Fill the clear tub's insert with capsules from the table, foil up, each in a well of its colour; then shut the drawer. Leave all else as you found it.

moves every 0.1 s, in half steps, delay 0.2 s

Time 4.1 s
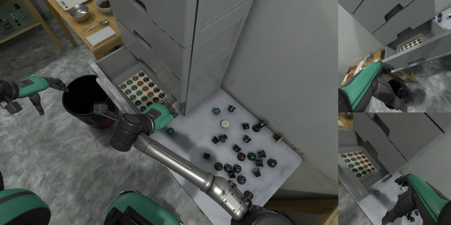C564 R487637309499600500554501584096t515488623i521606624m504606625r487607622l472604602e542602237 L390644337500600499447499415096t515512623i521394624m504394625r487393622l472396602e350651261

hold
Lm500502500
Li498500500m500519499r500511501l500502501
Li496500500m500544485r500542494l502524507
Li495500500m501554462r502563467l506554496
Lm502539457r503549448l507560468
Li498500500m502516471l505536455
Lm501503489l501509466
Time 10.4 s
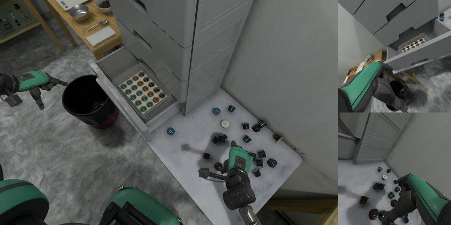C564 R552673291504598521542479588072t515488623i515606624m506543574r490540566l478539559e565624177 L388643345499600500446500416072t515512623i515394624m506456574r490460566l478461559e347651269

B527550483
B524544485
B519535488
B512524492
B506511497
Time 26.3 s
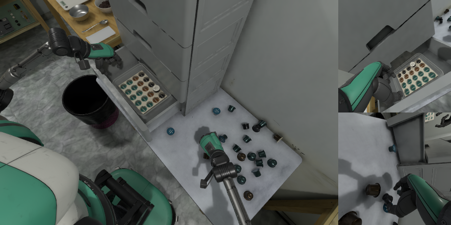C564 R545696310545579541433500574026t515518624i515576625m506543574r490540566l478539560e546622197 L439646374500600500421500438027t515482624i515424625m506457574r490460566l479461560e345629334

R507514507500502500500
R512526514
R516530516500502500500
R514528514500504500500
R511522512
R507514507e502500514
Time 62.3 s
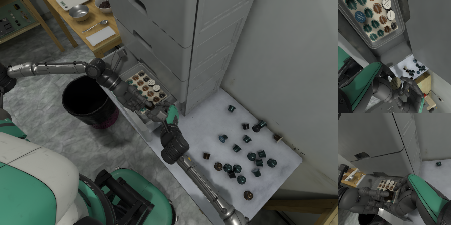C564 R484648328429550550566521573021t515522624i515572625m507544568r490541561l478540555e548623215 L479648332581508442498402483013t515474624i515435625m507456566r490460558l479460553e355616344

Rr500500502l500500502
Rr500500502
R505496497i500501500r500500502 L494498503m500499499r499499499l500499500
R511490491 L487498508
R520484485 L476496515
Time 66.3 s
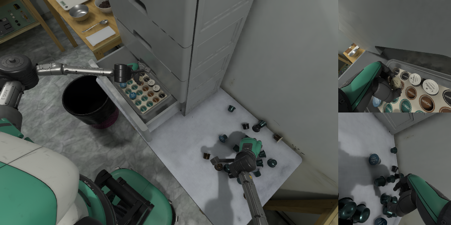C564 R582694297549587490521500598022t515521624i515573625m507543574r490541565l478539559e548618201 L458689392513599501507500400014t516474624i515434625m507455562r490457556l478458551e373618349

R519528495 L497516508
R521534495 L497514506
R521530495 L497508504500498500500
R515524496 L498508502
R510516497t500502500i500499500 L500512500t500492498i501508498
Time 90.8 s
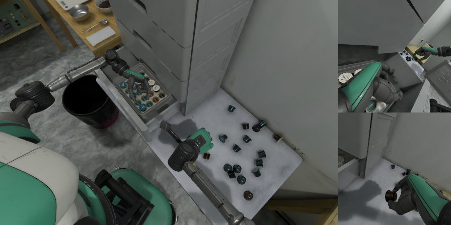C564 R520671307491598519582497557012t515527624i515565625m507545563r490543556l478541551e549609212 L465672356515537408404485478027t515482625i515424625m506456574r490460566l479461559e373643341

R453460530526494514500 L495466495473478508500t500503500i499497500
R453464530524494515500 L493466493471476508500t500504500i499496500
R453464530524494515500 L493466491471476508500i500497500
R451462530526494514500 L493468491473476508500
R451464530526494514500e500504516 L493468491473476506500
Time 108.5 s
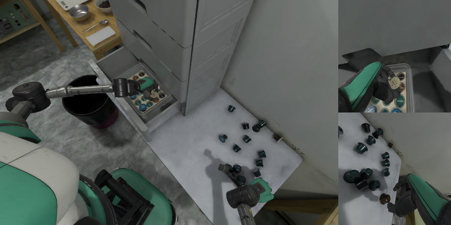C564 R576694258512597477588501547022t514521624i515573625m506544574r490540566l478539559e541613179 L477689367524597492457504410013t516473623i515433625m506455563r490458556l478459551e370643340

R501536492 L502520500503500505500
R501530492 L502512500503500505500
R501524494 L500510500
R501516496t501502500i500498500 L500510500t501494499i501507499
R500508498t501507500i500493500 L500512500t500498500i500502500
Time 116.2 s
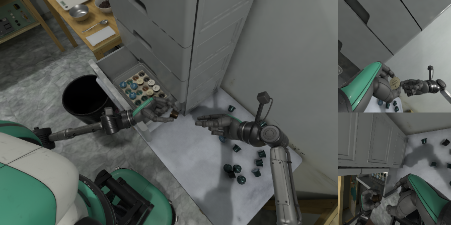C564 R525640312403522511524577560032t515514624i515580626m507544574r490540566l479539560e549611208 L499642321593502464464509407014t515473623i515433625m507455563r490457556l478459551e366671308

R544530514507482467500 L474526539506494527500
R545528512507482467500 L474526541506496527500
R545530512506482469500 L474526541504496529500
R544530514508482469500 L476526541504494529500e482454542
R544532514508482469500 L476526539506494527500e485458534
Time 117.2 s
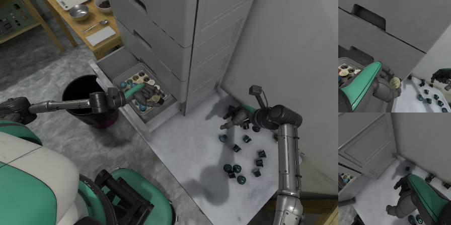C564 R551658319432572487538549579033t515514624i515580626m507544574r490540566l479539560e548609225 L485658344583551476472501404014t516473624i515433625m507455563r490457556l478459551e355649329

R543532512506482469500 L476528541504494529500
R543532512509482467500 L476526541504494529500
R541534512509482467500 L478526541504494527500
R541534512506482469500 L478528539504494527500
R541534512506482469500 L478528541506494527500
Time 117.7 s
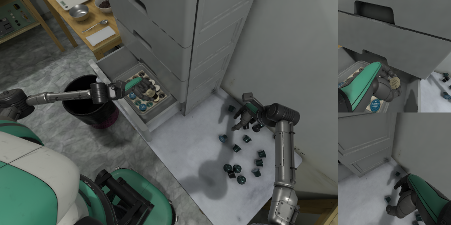C564 R563668322459590483535533588033t515514624i515580626m507544574r490540566l479539560e547611229 L478666355568571483477499403014t516472624i515433625m507455563r490457556l478459551e355644334

R543534510509482467500e499502506 L478528541506494529500
R543534510509482467500 L478528541504494529500
R541532510508482469500 L480528542504494527500
R539536509506482469500 L480530542506494527500
R541536512506482469500 L480532542506494527500
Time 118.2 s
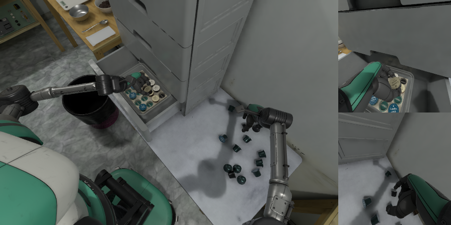C564 R575677324487598484528519594033t515514624i515580626m507544574r490540566l479539560e546612231 L472674366551585489482498402014t516472624i515433625m507455563r490457556l478459551e359643336

R543536512509482467500 L484530540504494527500
R541536510508482469500 L487530539504496527500
R539534507508482471500 L489528535505496523500
R533532507506484473500 L492528531505496519500
R527524506505488478500 L496522526504496517500
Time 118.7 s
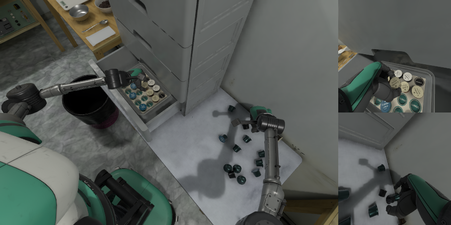C564 R589687328521597491514506599033t515514624i515580626m507544574r490540566l479539560e545617233 L466683378526596495488499401014t516472624i515433625m507455563r490457556l478459551e366644339

R520518505504490484500 L497516520502496512500
R514508502503494490500 L499510510501498506500t500491498i501510498
R504504501 L499504504502500502500
hold
hold
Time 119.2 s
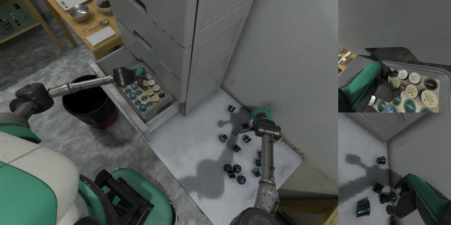C564 R596693329538593498503501600033t515514624i515580626m507544574r490540566l479539560e544621234 L464689384513599498491499400014t516472624i515433625m507455563r490457556l478459551e372645340

hold
R508516499 L500510498
R516534500 L500520498
R516542502 L502520498
R514536502502502498500 L500512500
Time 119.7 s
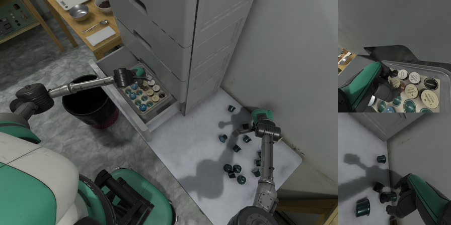C564 R597695329538592498503501600033t515514624i515580626m507544574r490540566l479539560e544622235 L464690384513599499490500400014t515472624i515433625m507455563r490457556l478459551e372645340

R512528500 L500510500
R508518499t500504500i500497500 L498512500t500493498i501507498
R504508501500500500500t500510500i500491500 L500512500t500498499i500503499
Rt500513500i500488500 L500510500t500501500i500499500
Rt500511500i500487500 Lt500501500i500499500
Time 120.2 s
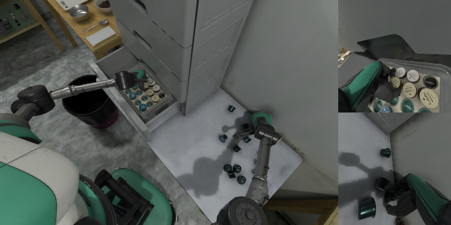C564 R600703329538592499504500600030t515516624i515578626m507544574r490540566l479539560e540628240 L464694384513599499490500400014t515473624i515433625m507455563r490457556l478459551e372647339

R500500498t500509500i500493500 Lt500502500i500498500
Rt500503500i500494500 Lt500502500i500498500
R500498498t500501499i501494498 Lt500506500i500494500m500501502r500501501l500501501
R500490500t501505498i502490497m500500498r500501498l500501498 Lt500507500m500501505r500501502l500501504
R500478500t501511497i502488496m500500497r500500497l501500497 L500496500i500496500m500500506r500502506l500501503
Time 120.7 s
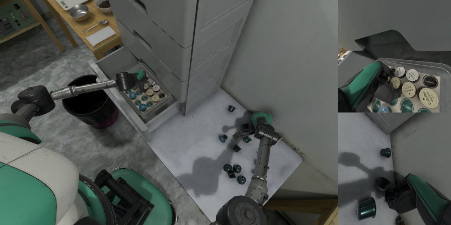C564 R600703329538592499504500600013t515527625i515566626m507544574r490540566l479539560e540629241 L465695384513599499490500400018t515476624i515430625m507455563r490457556l478459551e372647338

R500464500t501513497i501490498m500500497r500500497l501501497 L498488500m500500506r500501504l501502503e499490506
R496454499m500500497r500500497l501501497 L498480498m500500505l501502503
R478456497505502505500i501490497m500500497r500500497e521464467 L500474498m500501505r500502503l501501503
R456460498513504508500m500500497r500500497l500500498 L500470498498500500500r500502503
R438460495517504510500 L495472491490498497500r500501503l500500502
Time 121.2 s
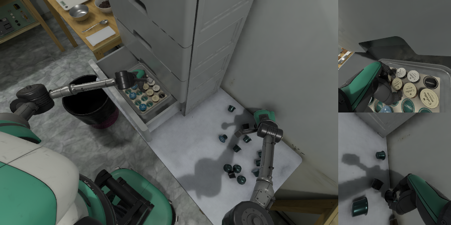C564 R600695330538592499504499600012t515527624i515564626m507544570r490540562l479540556e542625238 L464693384513599499491500400027t515482624i515425625m507456572r490459561l479461557e372646339

R428456496520506515500i502489497m500500497r500501497l500500498 L492474485481496491500
R424456498520506515500 L489474480471492488500
R420458497520506515500t502512497m500500497l500501498 L489470478467492487500r500499501
R419458499520506515500m500500497r499501498l500501498 L493468477468492485500r500499501
R422462497520506515500 L495468479468492485500
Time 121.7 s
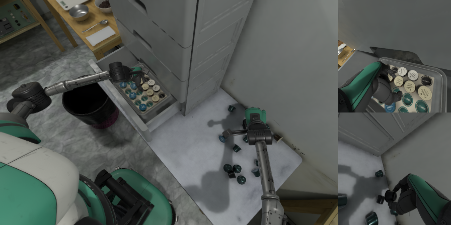C564 R582685330529595513510483598012t515527624i515564625m507544565r490541558l479540553e548617223 L463685380520597484494485401027t515482624i515425625m507457574r490461565l478462559e370644340

R421462499520506515500 L493468481465490487500
R419462499522506515500t501511497m500501499r500502499l500501499 L495466481465492487500
R419462499522506515500 L497466481466492485500
R419462499520506515500 L497466481468492485500
R419462501520506513500 L497466481467492487500
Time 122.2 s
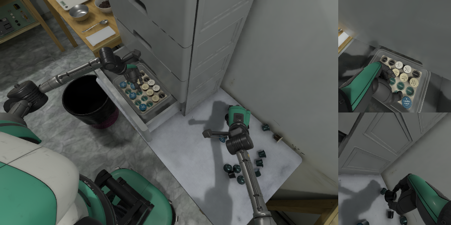C564 R560674330518593531519466592012t515527624i515564625m507545562r490543556l478542551e548619211 L462676374535584458498456410027t515482624i515425625m507457574r490460566l478462559e367642340

R419464499520506513500e496514485 L497466481465492487500e492494501
R419464499520506515500e497512490 L497468481466492485500
R419464501522506515500 L497468481468492485500t500503500i500496500
R419464501522506513500 L497470479467492487500
R419464499520506513500 L499468480465492487500t500503500
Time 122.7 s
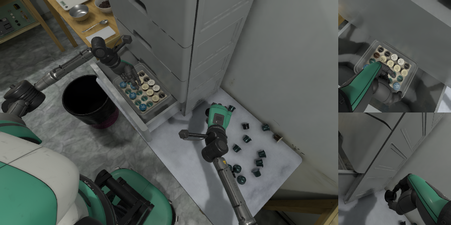C564 R538664331510587547529452583012t515527624i515564625m507545562r490543555l478542550e547624206 L462666368549562439497431428027t515482624i515425625m507457574r490460566l478462559e365641340

R419464501520506515500 L499468480466490485500
R419464503520506515500 L499470480466490485500
R419464503520506513500e490530527 L497470479468492485500
R421464505522506513500e487534535 L497470479468492485500
R420466507522506513500e484540542 L499470478465492487500
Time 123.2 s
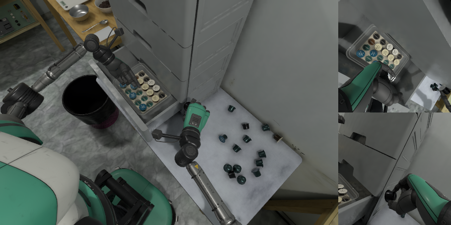C564 R516654332503577563540441570012t515527624i515564625m507545562r490543555l478542550e545631208 L462657362561534429493413452032t515486624i515421625m507457574r490460566l478462559e363643338

R420466509520506513500e479546552 L499472478465492487500
R420464511520506513500e472546557 L499470478468492485500
R419464513522506513500e465548562 L499470478468492485500
R419466513522506513500e459546565 L499470478466492485500
R423468514520506513500e453544566 L499472476466492485500
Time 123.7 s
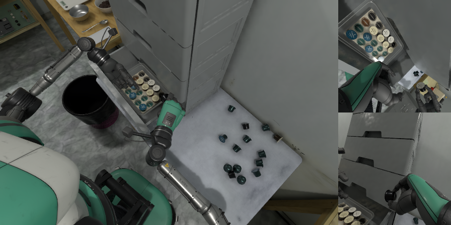C564 R497645335499565576550435557012t515527624i515564625m507545562r490543555l478542550e540642220 L462649356569507428485404476032t515486624i515421625m507457574r490460566l478462559e360646335

R431470515518506513500e453536560 L499472478470492486500
R440474512515504510500 L499476480473494488500
R452478510513504508500 L500480484477494491500
R463484507511502506500 L502486488483496492500
R479492503 L501490492491498495500
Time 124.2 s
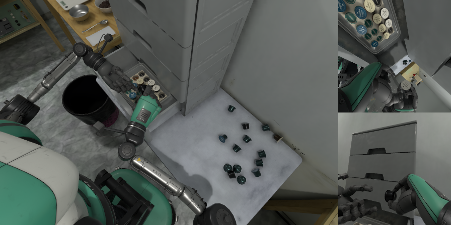C564 R476635339496549587561432541012t515527624i515564625m507545562r490543555l478542550e529652236 L462640350573476436473404505032t515486624i515421625m507457574r490460566l478462559e357650330

R494496501
hold
hold
hold
L512492489t500498500i500501500
L523486479500498500500t501493500i501505500m500500499r500500499l501499500
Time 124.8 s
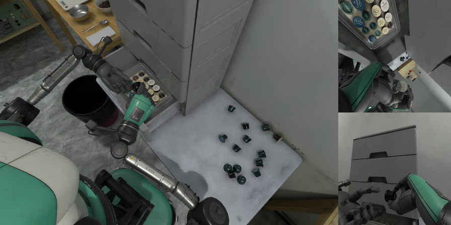C564 R472633340496546589562432538012t515527624i515564625m507545562r490543555l478542550e525655240 L462638349574470439470405510032t515486624i515421625m507457574r490460566l478462559e356652328

L525484477t500498500i500502500m499500500r500500501
L521488481500498502500t500498500i500502500r500500501
L514490488t500494499i500506499m500500498r500500499l500500499
R498500500 L509494493t500496500i500504500m501500500r499500500l500500501
L505496497t500492501i500508501m500500501r499500500
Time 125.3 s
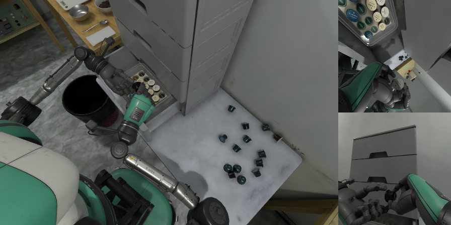C564 R472633340496546589562432538012t515527624i515564625m507545562r490543555l478542550e525655240 L467635345575471440470405510027t515482624i515424625m506457574r490460566l479461559e358652329

Rt501509498i501492498 Lt500491501i500510501r500500501l500500501
Rt500503499i500497499 Lt499500500i500501500
Rt500499500i500501500 Lt500495498i500506498m500500499r500500499l500500499
Rt500499500i500501500 Lt501491497i501510497m500500497r500500497l500500497
Rt500498500i500502500 Lt501489497i501511497l501500497
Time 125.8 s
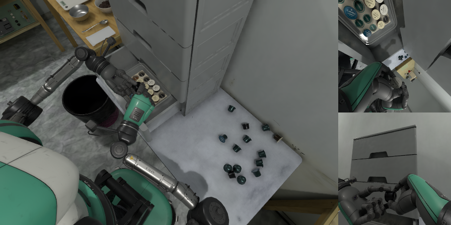C564 R472634340496546589562432538013t515527624i515565626m507545562r490543555l478542550e525655240 L469634344575471440471405510015t515474625i515432626m506457574r490460566l479461560e358652329

Rt500498500i500502500 Lt501490498m500500497r500500497
Rt500495500i500506500m500499502r500499501l500499501 Lm500500497r500500497l501499498
Rt500496500i500506500m500499506r500499502l501497503 Lm500500497l501500498
Rr500498506l500499504 Lm500500497r500500497l500500498
Rm499500506r500499504l501498504 Lm500500497l500500498
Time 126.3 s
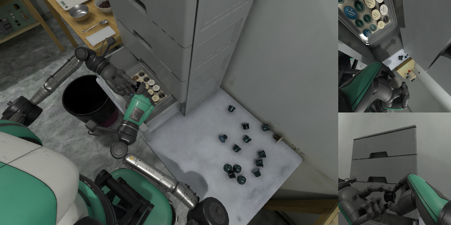C564 R472634340496546589562432538018t515523624i515569626m507545563r490543556l478542551e525655240 L468634344575471440471405510013t515472624i515433625m506457570r490460562l479460556e358652329

Rm499500506r500499507l501499505 Lm500500497r500499497l500500498
Rm500500505r500499505
Rm500500502r500499503l500501503 Lm500499497r500499498l500499498
Rm500500502r500500502l500500502
R500498498r500500501 L500500500
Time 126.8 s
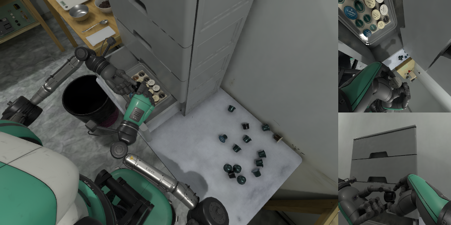C564 R472634340496546589562432538023t515521624i515573626m506543573r490541564l479539558e525655240 L468634344575471440471405510013t515472624i515433625m506457565r490460558l479460553e358652329

R501496492m500500501 L494502503m500499499r500499499l500499499
R502492486 L487504508
R501488476 L480508515
R504486468500502502500t500497500i500503500 L475510523502500500500r499499499
R528502476495504503500t500495500i500504500e520492474 L480518526512500504500
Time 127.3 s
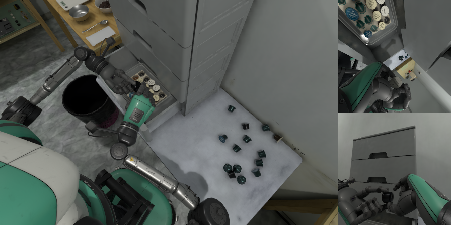C564 R472633339496546589562432538023t515521624i515573626m506543574r490540566l479539560e525655240 L467635345575471440471405510013t515472624i515433625m506455563r490458557l478459551e358652329

R556524490489504507500e532486460 L490524529521500507500
R577538497485506508500i500502500e536484444 L497528534529500510500
R587546498483508508500e534484440 L499532536533498511500
R591544496484508510500e535476438 L497530538535498511500
R589548496483506510500 L495534536537498513500
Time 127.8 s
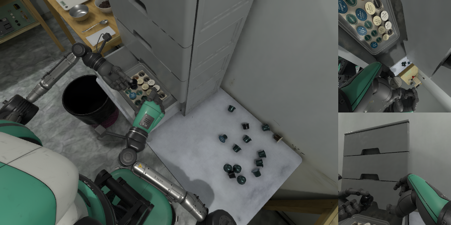C564 R483636334497552586566437540029t515516624i515577626m506543574r490540566l479539560e531653231 L463641352576483437475403497013t515472624i515433625m506455562r490458556l478458551e356649330

R589546496483506510500 L495532536537498513500
R592546494483508510500 L497534536535500511500
R594546495483508510500e522470455 L497534538535500511500
R591548496483508510500e519468462 L497534536535498513500
R591546496483508508500 L497534536535498513500
